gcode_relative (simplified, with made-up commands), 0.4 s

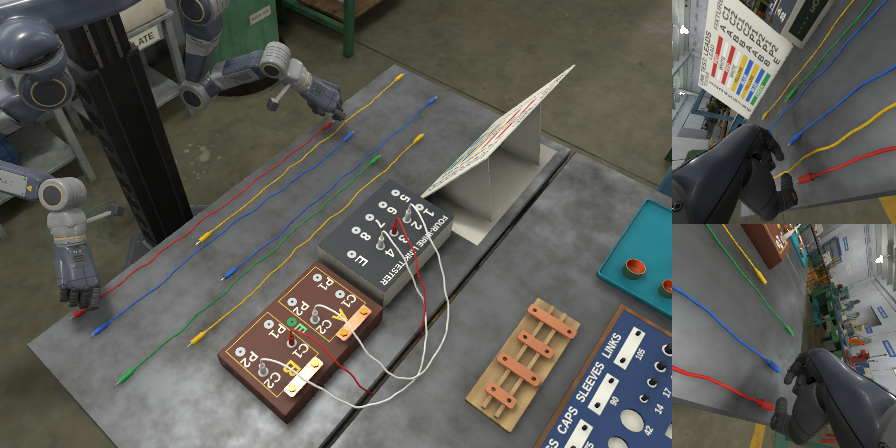R 345 -419 46, -8 -41 -91, 98 -22 1, 10, tips 17 29 106, 18 65 107, 6 43 75, -10 40 67, -22 39 59. L 339 370 49, -11 39 -91, -96 -27 0, 10, tips 17 -29 106, 17 -65 108, 6 -44 74, -10 -40 66, -22 -39 60. Base. Camera 1149 -499 1058, -42 46 -78, 74 67 -1

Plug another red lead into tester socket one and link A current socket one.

T1 G91 G1 X-12.5 Y-9.9 Z-11.7 A-0.8 B0.5 C0.3 S9.8
T2 G91 G1 X-10.4 Y4.0 Z-13.0 A1.3 B0.6 C-0.3 S9.9
